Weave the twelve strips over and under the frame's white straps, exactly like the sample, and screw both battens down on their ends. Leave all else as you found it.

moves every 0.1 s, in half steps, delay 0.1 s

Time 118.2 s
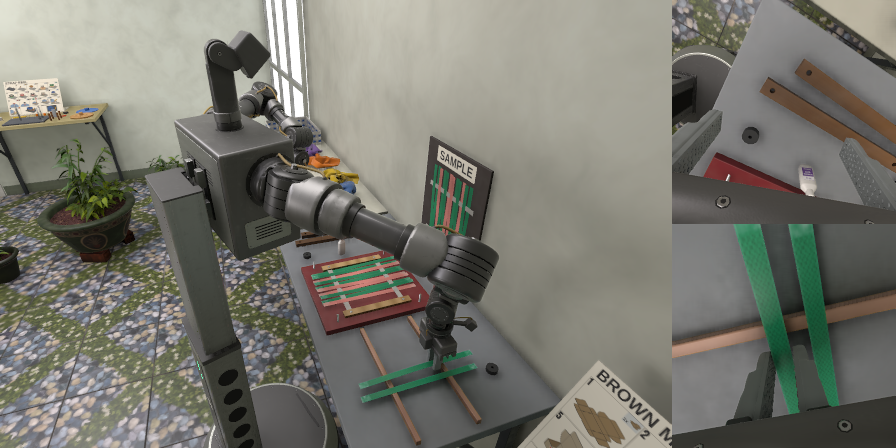C531 R564721430500600500530500404018e556607388 L462687594500600500582500557110e428585633

R500466601
R501474621
R498486627
R498492629
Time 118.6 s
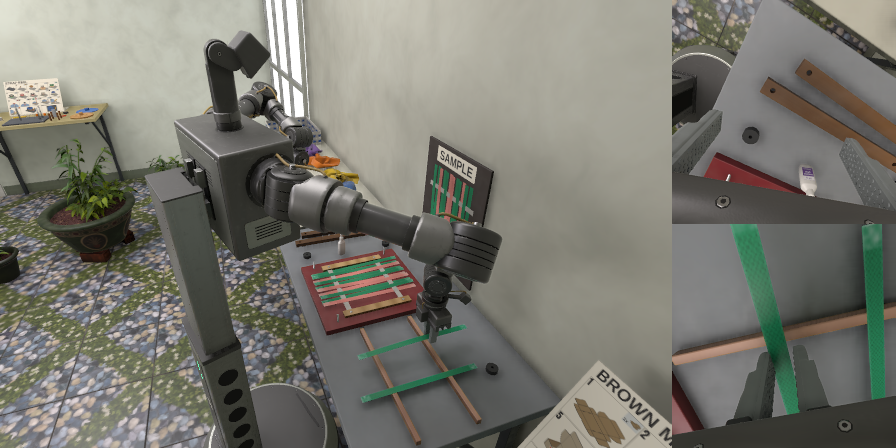C531 R564714449500600500530500405018e563606401 L462687594500600500582500557110e428585633

R498492629
R497492631
R498492629e510502629
R498496625e501506623
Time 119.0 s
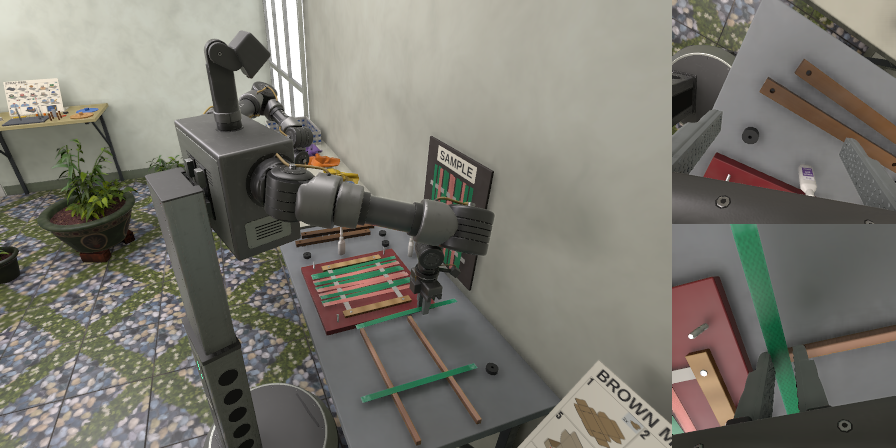C531 R564713479500600500530500404018e568609432 L462687594500600500582500557110e428585633

R501502621e491512616
R498518601e486518599
R499526579e482522582
R499528552
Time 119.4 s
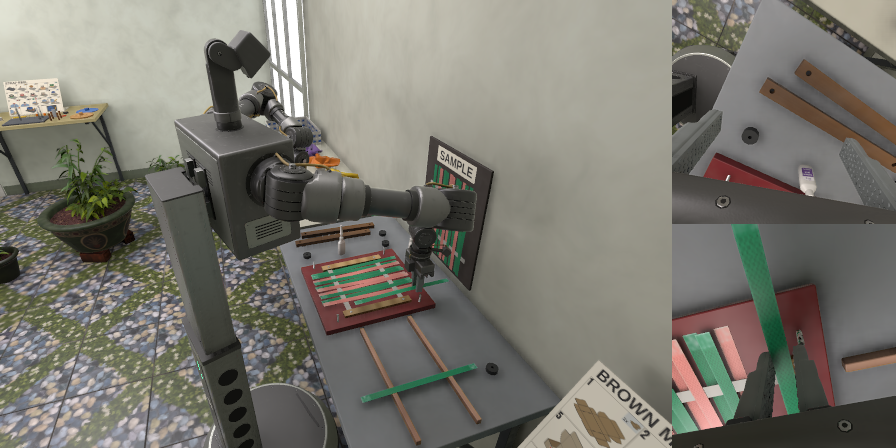C531 R564714501500600500530500404018e567611449 L462687595500600500582500557110e428585633

R499522532
R500516512
hold
hold
